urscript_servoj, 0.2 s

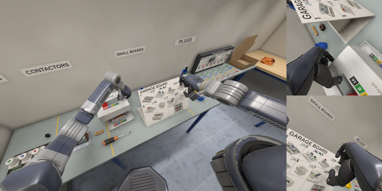R joints 93 95 -91 126 54 -35 47, 469 -288 345, 38 5 -92, 91 13 39, 23, tips 17 20 107, 16 73 108, 7 43 74, -10 40 66, -21 39 59. L joints 9 56 -48 65 39 -83 -43, 602 66 173, 16 41 -90, -32 88 34, 27, tips 16 -17 124, 16 -74 125, 7 -45 63, -10 -43 56, -22 -42 51. Torso joints 685. Base. Camera 112 -14 725, 66 -10 -74, -15 -99 0
servoj([1.6216, 1.6629, -1.5842, 2.2031, 0.9503, -0.6177, 0.8156]) # right
rq_move(194) # right
set_thumb([0.017, 0.020, 0.107]) # right
set_index([0.016, 0.073, 0.108]) # right
set_middle([0.007, 0.043, 0.074]) # right
set_ring([-0.010, 0.040, 0.066]) # right
set_little([-0.021, 0.039, 0.059]) # right
servoj([0.1560, 0.9847, -0.8394, 1.1298, 0.6779, -1.4457, -0.7496]) # left
rq_move(182) # left
set_thumb([0.016, -0.017, 0.124]) # left
set_index([0.016, -0.074, 0.125]) # left
set_middle([0.007, -0.045, 0.063]) # left
set_ring([-0.010, -0.043, 0.056]) # left
set_little([-0.022, -0.042, 0.051]) # left
set_torso([0.685])
set_base([0.000, 0.000, 0.0000])

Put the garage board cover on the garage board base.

servoj([1.6212, 1.6628, -1.5830, 2.2050, 0.9489, -0.6196, 0.8176]) # right
rq_move(193) # right
set_index([0.016, 0.074, 0.108]) # right
set_middle([0.007, 0.043, 0.073]) # right
servoj([0.1111, 0.9757, -0.8456, 1.0819, 0.6587, -1.3992, -0.7345]) # left
rq_move(224) # left
set_thumb([0.015, -0.032, 0.122]) # left
set_index([0.017, -0.057, 0.122]) # left
set_little([-0.021, -0.042, 0.051]) # left
set_base([0.000, 0.000, -0.0001])
